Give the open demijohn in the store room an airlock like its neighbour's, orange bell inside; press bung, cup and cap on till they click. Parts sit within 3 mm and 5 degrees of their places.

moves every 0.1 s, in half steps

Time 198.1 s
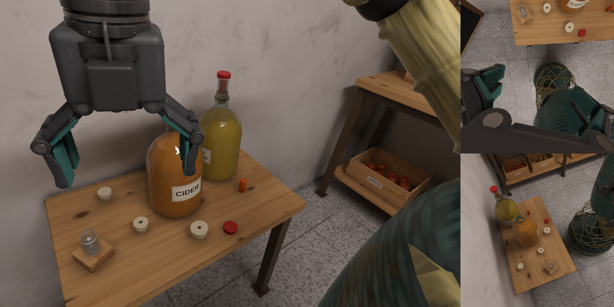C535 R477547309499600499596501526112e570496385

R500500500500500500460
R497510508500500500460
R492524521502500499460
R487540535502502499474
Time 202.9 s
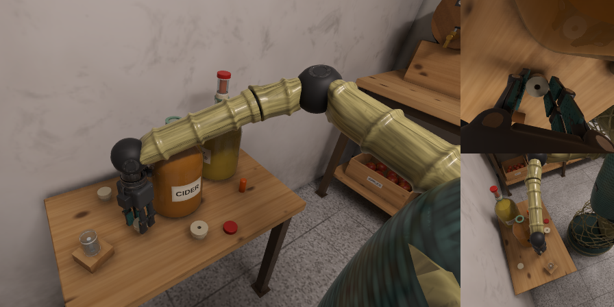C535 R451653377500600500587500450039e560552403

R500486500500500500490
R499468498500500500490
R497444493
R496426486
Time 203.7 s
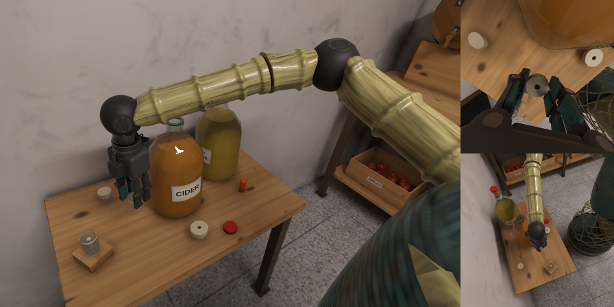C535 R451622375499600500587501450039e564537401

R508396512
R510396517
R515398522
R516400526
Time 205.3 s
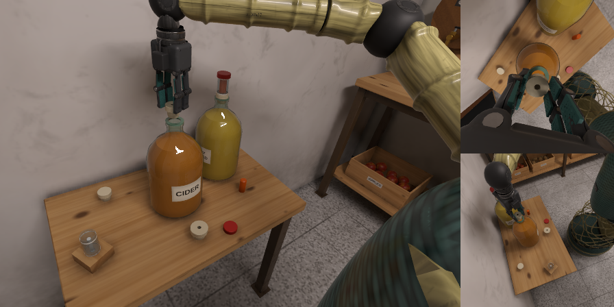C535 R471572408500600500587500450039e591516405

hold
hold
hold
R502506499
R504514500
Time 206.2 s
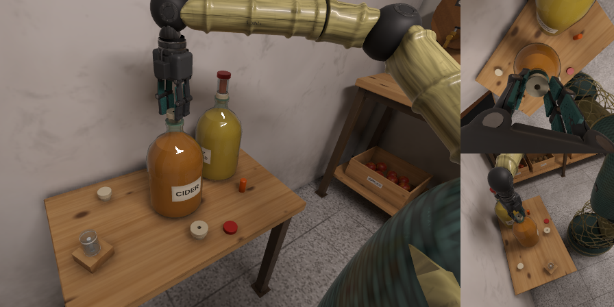C535 R472578408500600500587500450039e592518406

R500518500
R500520500
R500520500
R500518500
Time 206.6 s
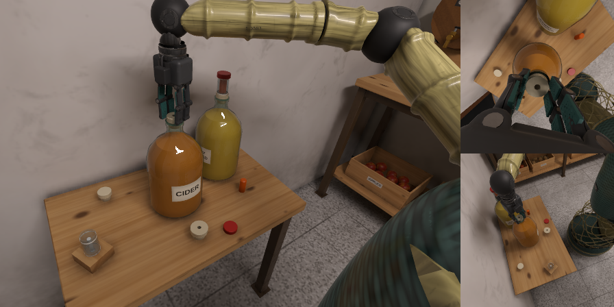C535 R472580408499600500587501450039e592519406

R500524500
R500528500
hold
hold
R500516500
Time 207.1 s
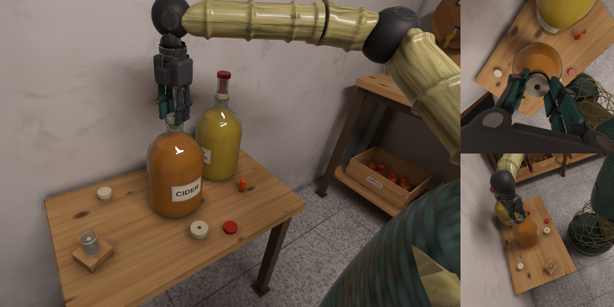C535 R472580408499600501587501450039e592519406

R500508500
R499502498
R499498498
hold
hold
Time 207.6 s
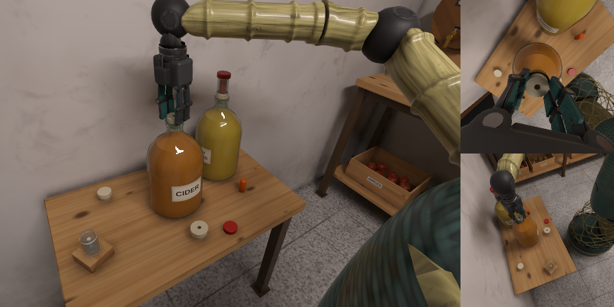C535 R472580408499600501587501450039e592519406

R500496500499500498523
hold
hold
hold
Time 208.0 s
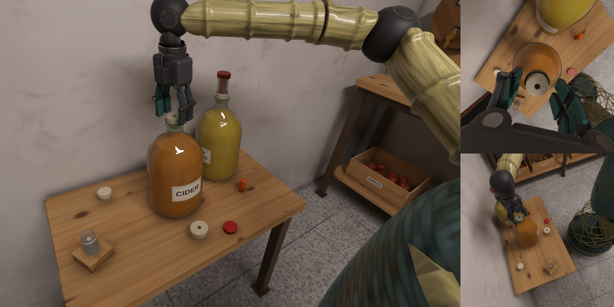C535 R472580408500600500587500450062e592519406

R500494500
R499480498
R492470484
R479472459
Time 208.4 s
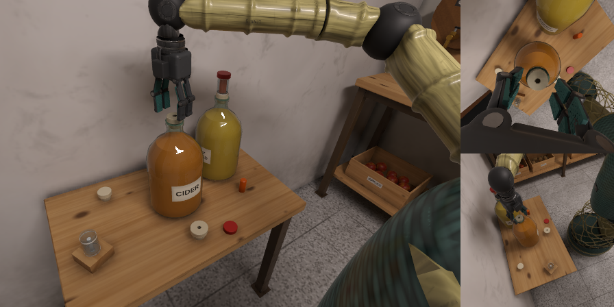C535 R471576407500600500587500450062e591517405

R462490436
R449512424
R447538428
R446564437
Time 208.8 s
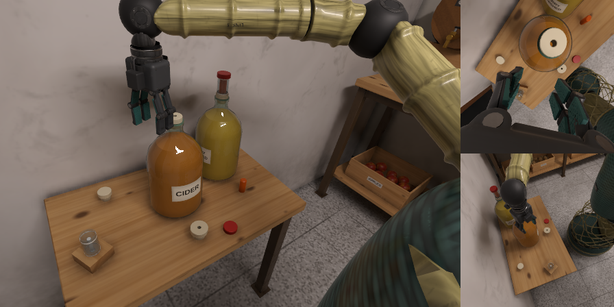C535 R460580391500600500587500450062e581516401

R446580446
R447584447
R448582445
R448582445
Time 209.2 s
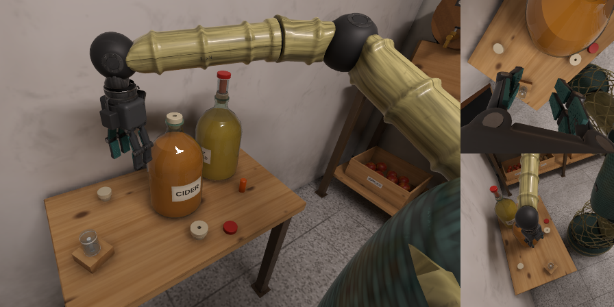C535 R449598379501600500587499450062e567524399

R445580444
R445578439
R445574438
R445572438
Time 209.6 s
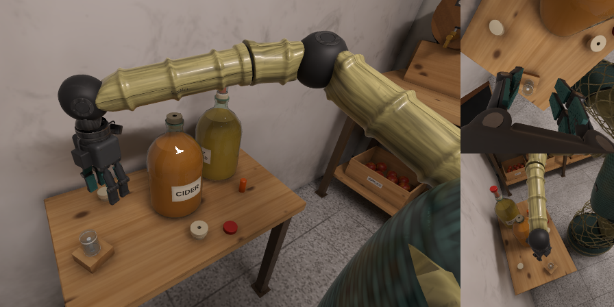C535 R437615366501600500587499450062e553533393

R447568438
R452560443e442532465
R463550453e455524470
R477538469
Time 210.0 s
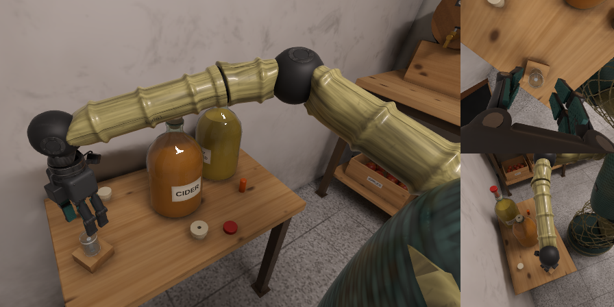C535 R427628354501600500587499450062e540540386

R486526484
R495514494
R499506498
hold
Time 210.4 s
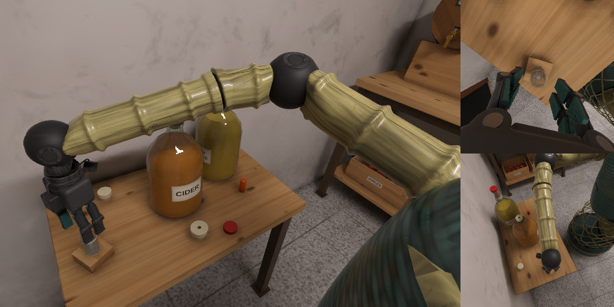C535 R426631353500600500587500450062e538543384

R501500502
hold
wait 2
R503522501
R503544501
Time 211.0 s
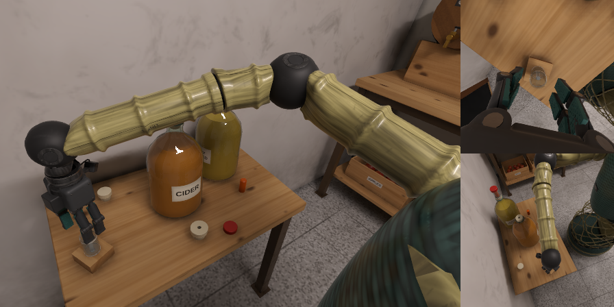C535 R426632353500600500587500450062e538543385

R503556501
R503556501
R503542501
R500526500
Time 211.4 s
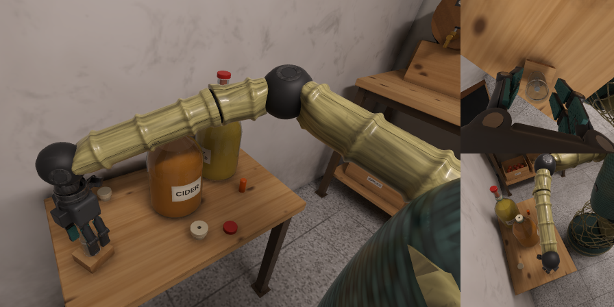C535 R427643353500600500587500450062e537550385

R500512500
hold
R500500500
hold
hold
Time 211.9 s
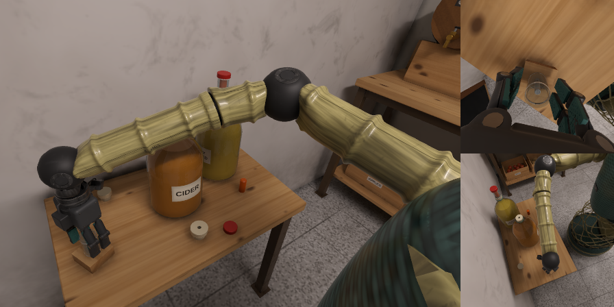C535 R427645353500600500587500450062e536551385

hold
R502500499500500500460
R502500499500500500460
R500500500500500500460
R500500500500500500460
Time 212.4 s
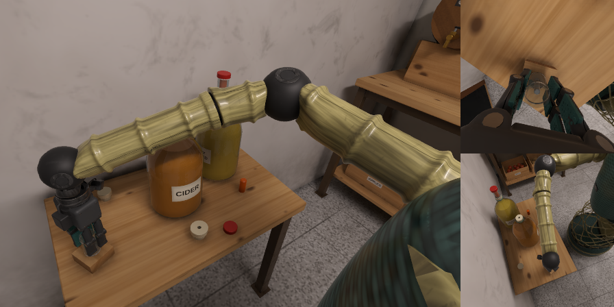C535 R427645353500600500587500450036e537551385

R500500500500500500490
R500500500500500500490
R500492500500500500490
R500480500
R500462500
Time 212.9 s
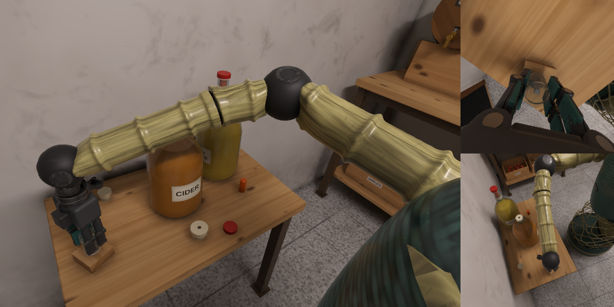C535 R427644353500600500587500450035e537550385

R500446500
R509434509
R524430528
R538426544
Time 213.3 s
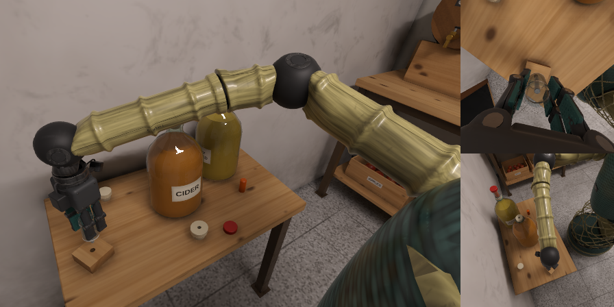C535 R428632355500600500587500450037e541542387

R545424554
R547420558499500498490e559450528
R546418556499500498490
R545416554500500500490
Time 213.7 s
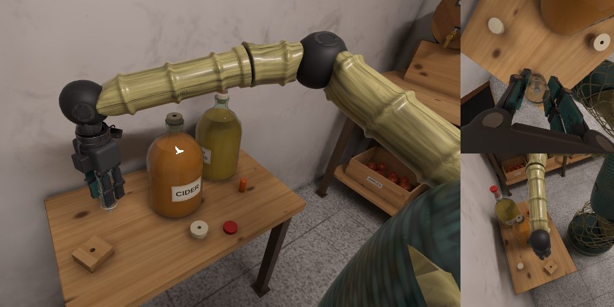C535 R439613368500600500587500450035e554532394

R544416552
R543414550499500498500
R541412550
R540412548
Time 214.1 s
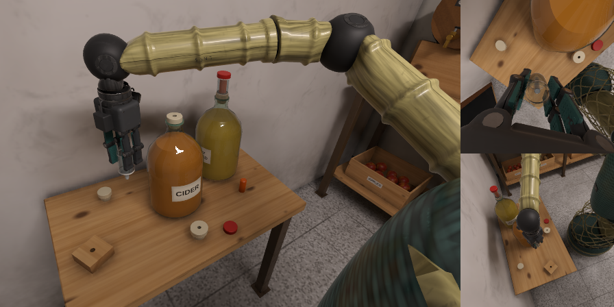C535 R448594380500600500587500450035e566523398

R539408546
R538408544
R536408545
R541412550
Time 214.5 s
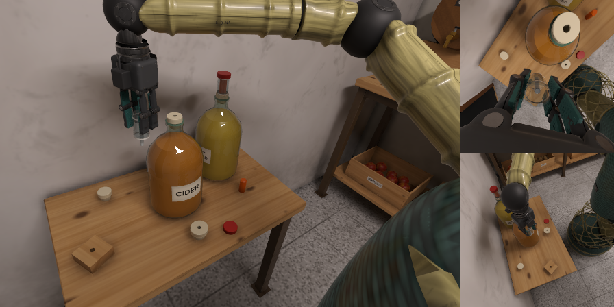C535 R457574390500600500587500450035e576515399

R545418554
R549436559
R551464562
R546490556
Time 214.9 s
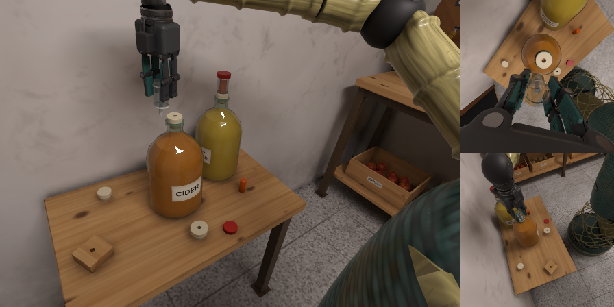C535 R466561401500600500587500450035e587510401

R533506542
R517512523
R506510508
R503506501
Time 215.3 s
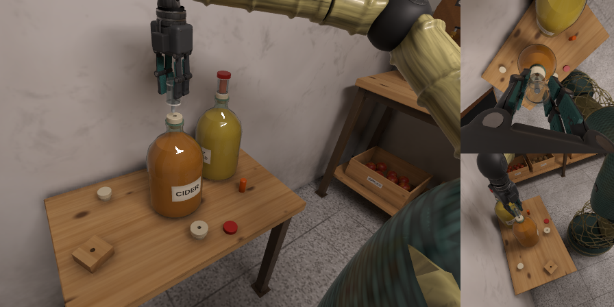C535 R472563409500600500587500450035e591512403

hold
hold
hold
R497502499507500497500
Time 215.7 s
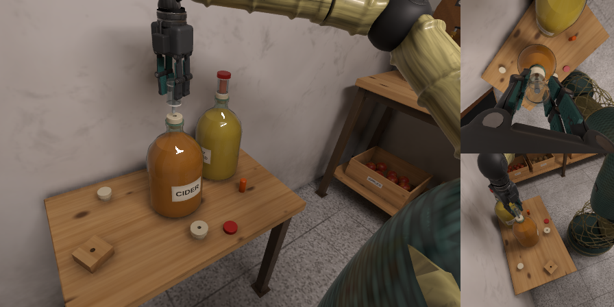C535 R472563409500600501587500450035e592512403

R498506501512500492500
R499508498
R500508500
R501510502
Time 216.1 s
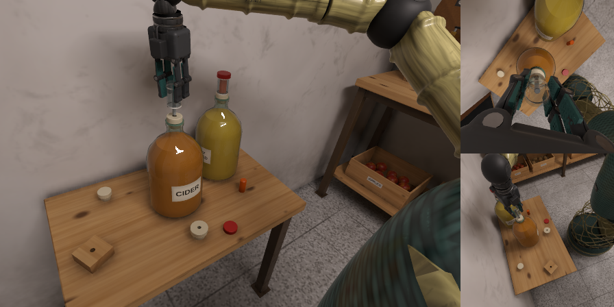C535 R472565409503600505587500450035e590510401

R500512500
R499518498
R500524500
R500528500
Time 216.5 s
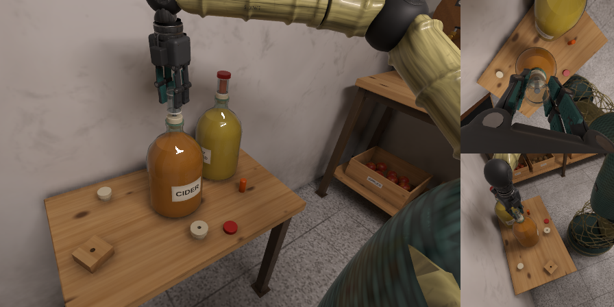C535 R472569409503600505587500450035e590512402

R499526498
R499522498
R500518500
R500522500
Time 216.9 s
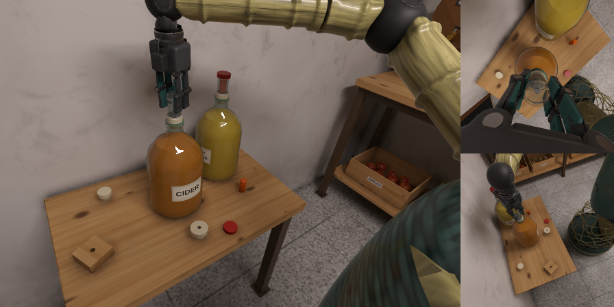C535 R472572408503600506587500450035e590513403

R500524500
R499524498
hold
hold
R499516498
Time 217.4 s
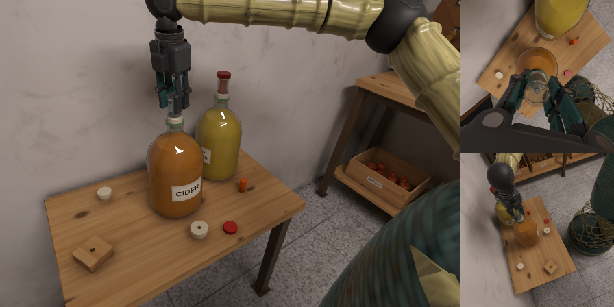C535 R472572409503600506587501450035e590513403

R499508498
R499502498
R499498498
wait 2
R499498498499500498517
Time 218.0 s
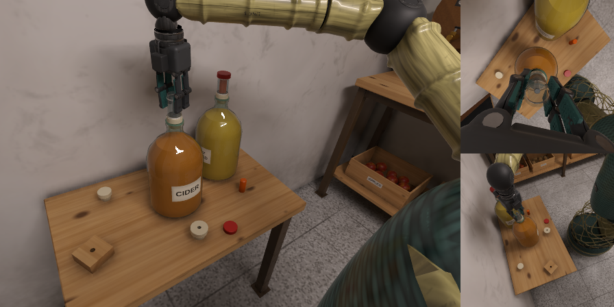C535 R472572409503600506587500450035e590513403

hold
hold
hold
R500490500
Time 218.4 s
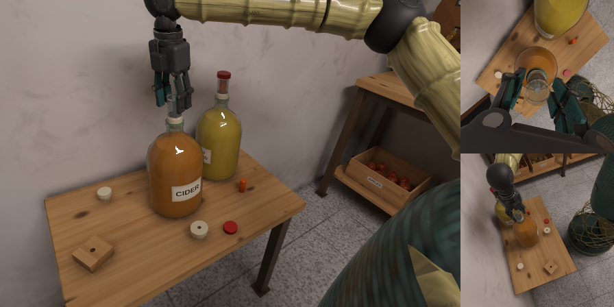C535 R472572408504600505587499450052e589513403

R500472500
R500454500501500502500
R499442498
R513442509
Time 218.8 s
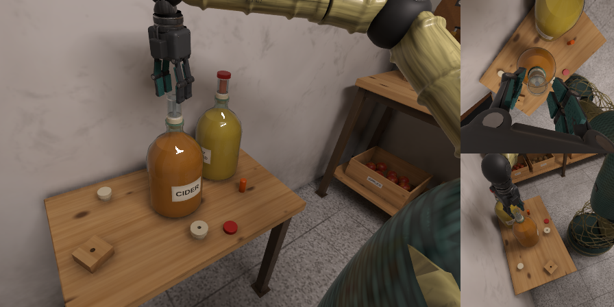C535 R472563408503600505587500450052e590509401

R532452527
R559472541500496500500
R576496546500490500500
R583524541498488501500
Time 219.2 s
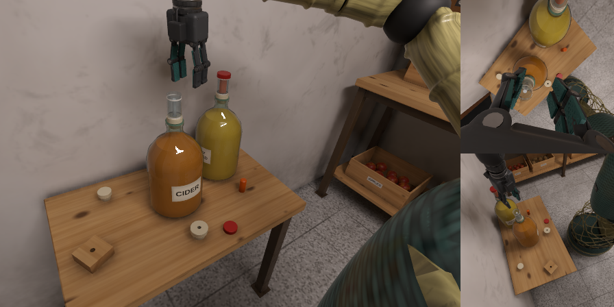C535 R483556416502600506588501453052e601508403

R579550527497486499500
R569572512497484499500
R560586501497482499500
R551590496498482501500
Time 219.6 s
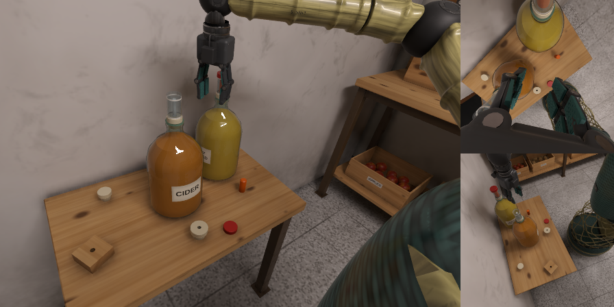C535 R497568420502600505593500462052e617515409

R546594494498480501500
R541594494497480499500
R540596495496480500500
R538596496496480500500
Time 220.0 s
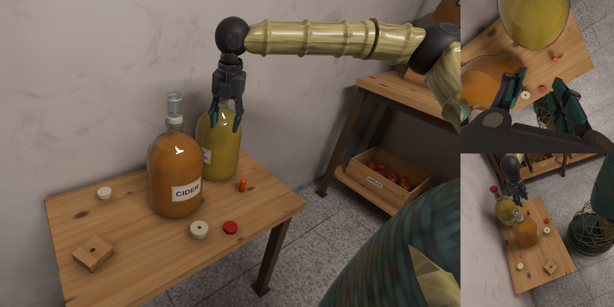C535 R508592418500600503598500479052e627526413

R539596499497482499500
R538598502498482501500
R539596504498482501500
R541596507497484499500e534558511
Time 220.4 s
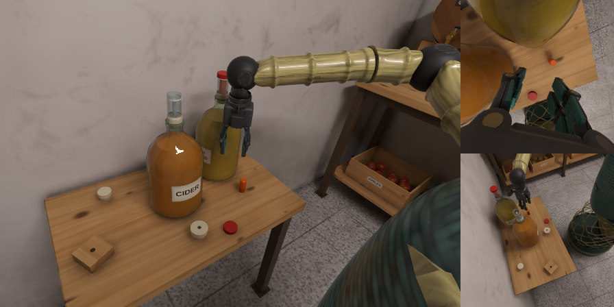C535 R517613419500600501600500493052e635537416

R539594513497488499500
R538590515498490501500
R534578517
R529562515500498500500
